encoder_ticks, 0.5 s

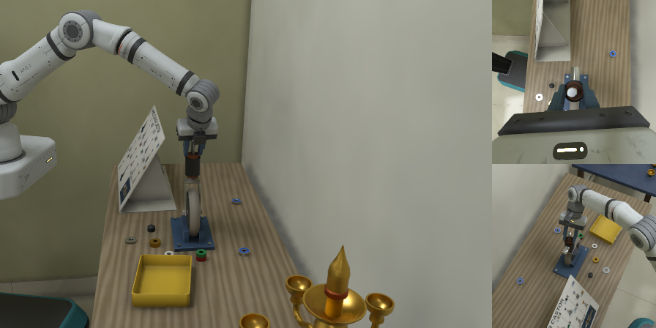R joints 9 47 71 25 79 50, 674 -4 272, -18 45 -87, 93 38 1, 33. Torso joints 513. Camera 893 -1371 767, -4 93 -36, 100 7 6
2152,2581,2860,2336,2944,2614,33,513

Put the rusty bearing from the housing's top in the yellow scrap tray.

2138,2618,2777,2286,3045,2501,1,513
